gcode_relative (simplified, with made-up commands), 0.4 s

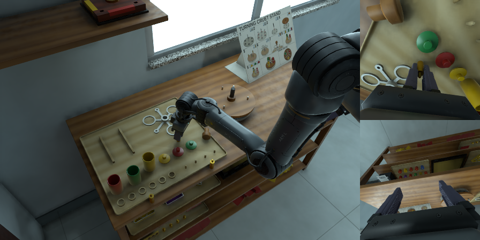R 287 -158 144, 40 14 -91, -34 94 0, 94. L 393 472 41, 11 14 -98, -79 61 0, 17. Base. Camera -324 625 923, 67 -15 -73, -22 -98 0

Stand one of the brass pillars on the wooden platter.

T2 G91 G1 X10.0 Y-25.4 Z37.6 A0.1 B-0.1 C-1.9 S0.0
